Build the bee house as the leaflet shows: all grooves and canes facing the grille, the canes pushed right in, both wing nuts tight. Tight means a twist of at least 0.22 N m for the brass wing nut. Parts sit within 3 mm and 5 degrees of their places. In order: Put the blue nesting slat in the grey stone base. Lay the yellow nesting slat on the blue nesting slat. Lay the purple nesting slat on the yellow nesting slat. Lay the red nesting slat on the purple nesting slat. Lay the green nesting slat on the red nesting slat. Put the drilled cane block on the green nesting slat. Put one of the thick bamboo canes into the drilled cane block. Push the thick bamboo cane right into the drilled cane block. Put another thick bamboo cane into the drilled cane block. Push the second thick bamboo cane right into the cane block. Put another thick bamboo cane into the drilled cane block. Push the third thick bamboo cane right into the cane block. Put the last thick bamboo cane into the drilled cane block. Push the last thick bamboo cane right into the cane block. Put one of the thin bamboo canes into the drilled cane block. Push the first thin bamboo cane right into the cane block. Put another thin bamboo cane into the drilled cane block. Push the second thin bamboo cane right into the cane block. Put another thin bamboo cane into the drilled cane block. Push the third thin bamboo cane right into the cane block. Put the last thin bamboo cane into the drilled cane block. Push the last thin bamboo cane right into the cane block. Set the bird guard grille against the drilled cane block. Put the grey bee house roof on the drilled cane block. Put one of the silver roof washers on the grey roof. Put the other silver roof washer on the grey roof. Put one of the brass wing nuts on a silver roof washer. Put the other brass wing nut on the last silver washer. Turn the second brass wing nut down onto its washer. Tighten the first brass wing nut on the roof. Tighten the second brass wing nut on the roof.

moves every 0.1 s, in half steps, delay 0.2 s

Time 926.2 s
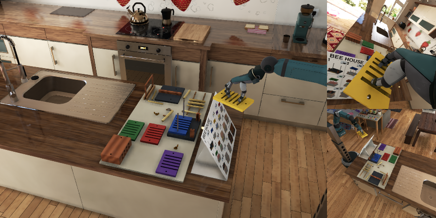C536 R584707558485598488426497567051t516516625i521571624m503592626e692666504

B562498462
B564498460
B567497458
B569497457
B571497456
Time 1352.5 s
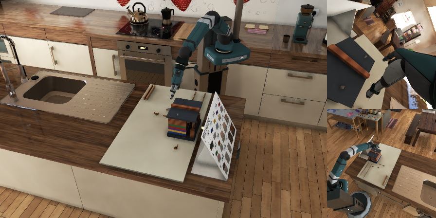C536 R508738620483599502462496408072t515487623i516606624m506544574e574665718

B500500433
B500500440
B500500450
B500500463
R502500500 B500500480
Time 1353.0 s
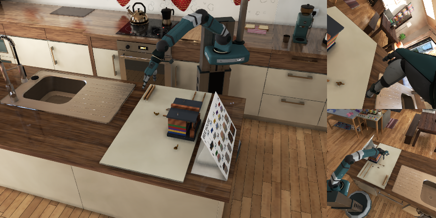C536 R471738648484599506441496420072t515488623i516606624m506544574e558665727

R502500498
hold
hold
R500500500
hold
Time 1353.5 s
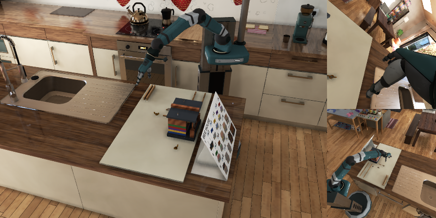C536 R464738655485599507437495423072t515488623i516606624m506544574e554665730

hold
hold
hold
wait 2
R506508501t500508502i499486502
R516522502498502498500t500512501i499482498
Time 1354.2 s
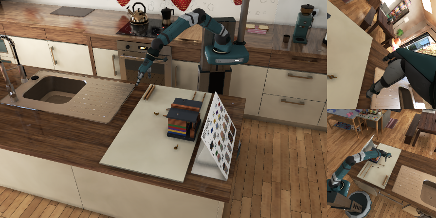C536 R464738655485599507437495423072t515488623i516606624m506544574e554665730

R530540504t500512501i500485496
R542556506497502496500t501510500i501487484
R552570507497504496500t500506500i501489485
R555580509497504496500i501490489
R557584510497504494500t500500497i501497497
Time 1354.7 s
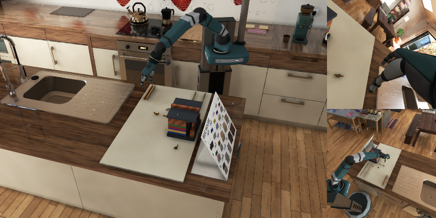C536 R470747656487599505436496424048t515501626i515583618m506544574e556663730

R559584508495504493500t501505493i501495499
R561584508495504495500t501512485
R559584508497502494500t500511484
R559584510497502494500t500509488
R557584508497502494500t500502499
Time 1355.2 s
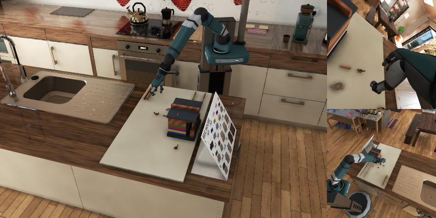C536 R486769658492600501433495426033t516511618i517572607m506544574e558663728

R554576507497502494500t499502500i500496499m500500499
R548566506497502496500t500503499i500500501m500499500
R536546505496502497500t500505497i500497499
R522528503t501509497i501494498m500500497
R510514501500500498500t501501499i500502500m500500501
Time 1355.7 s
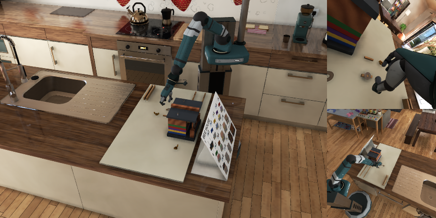C536 R500790660497600499431497428022t516519608i517569607m506544574e557668723

Rm500500501
Rt500497501
hold
R500500500
R500508498
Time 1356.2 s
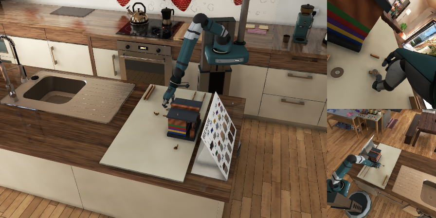C536 R503794661498600498431497428019t517523606i517570607m506543574e557670722

R500518498
R498526498
R498526500
R500520500
R500514500
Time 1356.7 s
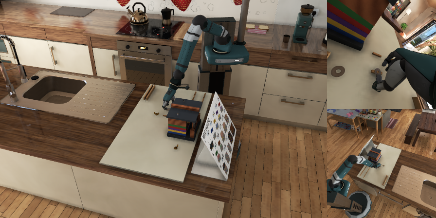C536 R503798660498600498431497428020t517522606i517571607m506543574e555672720

R500510500
hold
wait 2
Rt500505500i500495500
hold
Rt501504500
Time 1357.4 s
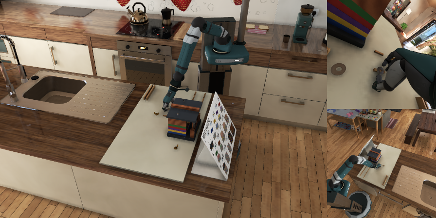C536 R503801660498600498431497428020t517522606i517571607m506543574e554675719

Rt501502500i501496500
Ri501496501
Rt500502500i500496501
Rt500503500i500495500
Rt500504500i500495500
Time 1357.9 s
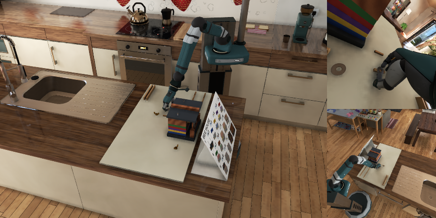C536 R503801660498600498431497428011t518528607i518564608m506543574e554675719

Rt500499499i500499499
Rt500502499i501497498m500500499
Rt500503498i501496497m500500497
hold
Rm500500497
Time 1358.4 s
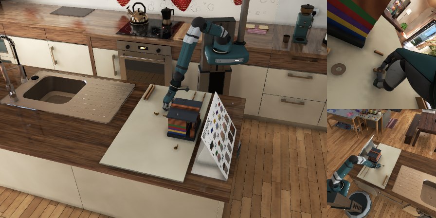C536 R503801660498600498431497428009t517529607i518562608m507543573e554675719

R500500500m500500497
Rm500500497
hold
Rm500500497
R500492500
R500480500
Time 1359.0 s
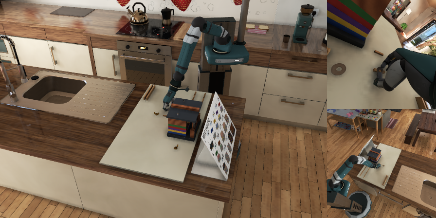C536 R503801660498600498431497428008t518530607i518563608m507543568e554675719

R501458494m500501498
R504434484500498500500
R505410476500496500500
R506398471500496500500
R506394469500496500500
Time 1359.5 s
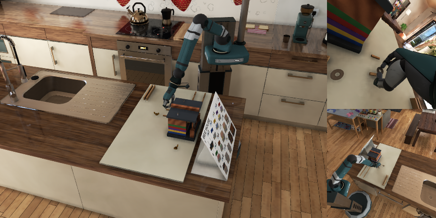C536 R503792659498600498431497427009t518530607i518563608m507544565e557669722

R507394467500494500500
R508398457500494500500
R512408443500492500500
R516428424502490500500
R519452406500488500500
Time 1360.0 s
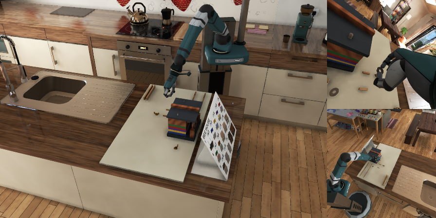C536 R505764650498600497435496424009t518530607i518563608m507544564e567657728

R520474394500486500500
R521490392500486500500
R523500390500488500500
R523508390498488500500
R522516394498490500500
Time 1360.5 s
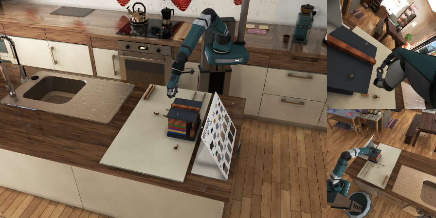C536 R509752625498600498444497417009t518530607i518563608m507544564e568663719

R519526404498490500500
R514528423498492502500
R511522449
R508512473498498500500
R503506490
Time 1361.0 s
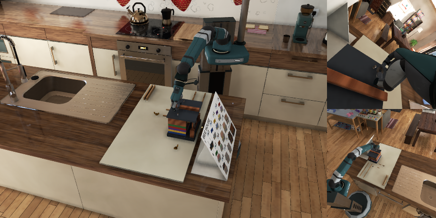C536 R514757600499600498452498412009t518530607i518563608m507544564e567685703

hold
hold
hold
R500500500498502498500
R498502500499506496500
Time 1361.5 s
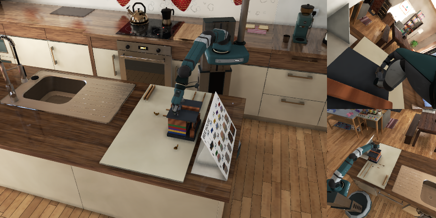C536 R515759596499600498453497412009t518530607i518563608m507544564e567690701

R498502500497510494500
R496504499497512492500
R498504500499510492500
R498504500499508494500
hold
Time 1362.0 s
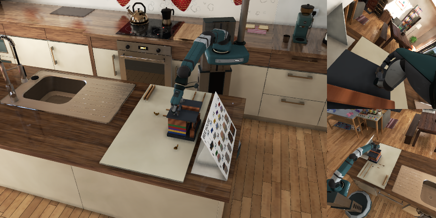C536 R515759596503600496447498415009t518530607i518563608m507544564e566691701

hold
hold
R500504500
R500510500502500498500
R502512500
R502512500
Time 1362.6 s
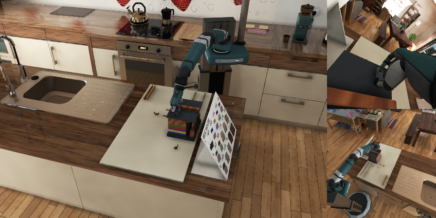C536 R515760596506600495444499417009t518530607i518563608m507544564e566692701

R500516498
R498516498
R500508500
hold
hold
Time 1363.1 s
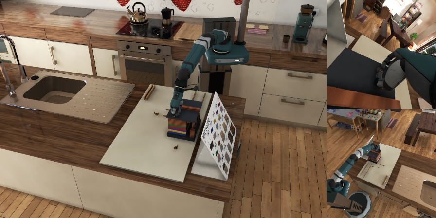C536 R515763596506600496444500417009t518530607i518562608m507544564e566694700

hold
Rt500501499i500498499
Rt500499500i500499500
Rt500498500i500502500
Rt500495501i500505500
Rt499495500i499507500m500500502
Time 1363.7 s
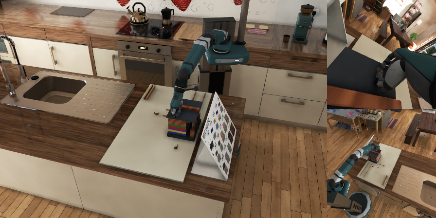C536 R515764596506600496444500417009t518529607i518562608m507544564e566694700

Rt499496501m500499506
Rt499499500m500499507
Rt500500499m500500506
R500494500m500500504
R500482500
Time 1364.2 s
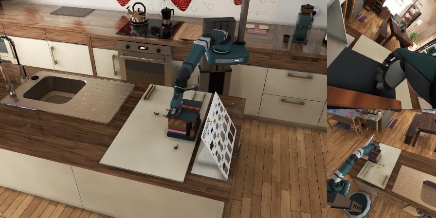C536 R515763596506600496444500417017t517524607i517569608m507543570e566694700

R501472504
R505466511
R513466524m500500501
R522472543
R531474567
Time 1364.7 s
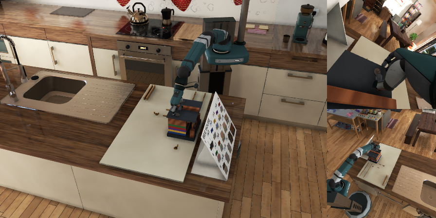C536 R515759596506600496444500417017t517524606i517569608m507543574e566690701

R539474586500500500500
R537478596500500502500
R532488603502500502500
R528494605504500503500
R524498606504500503500
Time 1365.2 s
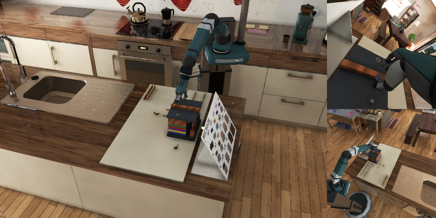C536 R523752612505600495444499417017t517524606i517569608m507543574e573664715

R520500606503500504500
R520502606
R520502606502502502500
R520500604502502502500
R516506591504502503500
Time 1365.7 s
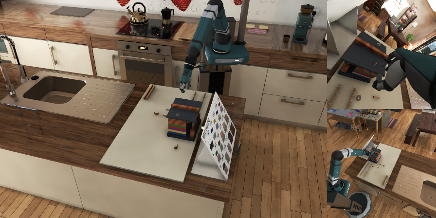C536 R530751641502600496444497417017t517524606i517569608m507543574e580648733

R510518572504502503500
R502536543
R494554517
R486574498
R482590483500500500500
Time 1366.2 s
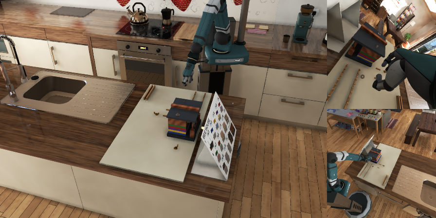C536 R534753664498600497442496418017t517524606i517569608m507543574e585641743

R481600475
R481602473
R483598476
R485590476
R487572480
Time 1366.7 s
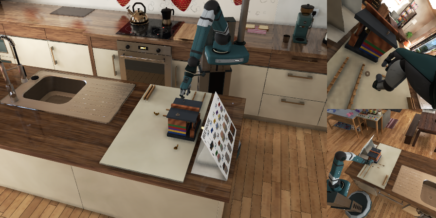C536 R531776661499600498442497419017t517524606i517569608m507543574e573654728

R490550487
R495526493
hold
R500500500
hold
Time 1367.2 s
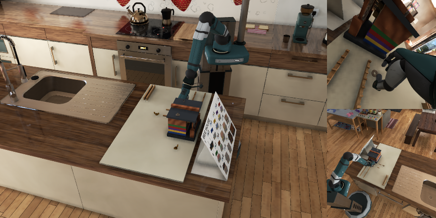C536 R527796656498600498442497419017t517524606i517569608m507543574e566666717

hold
Rt500498500i500502499
hold
Ri500502500
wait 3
R502510500
R502520502
R502524502
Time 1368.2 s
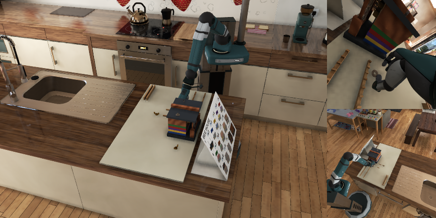C536 R527796656498600497442497419020t517522606i517572608m507543574e566666717

R500524502
R500520500
R500516500
hold
hold
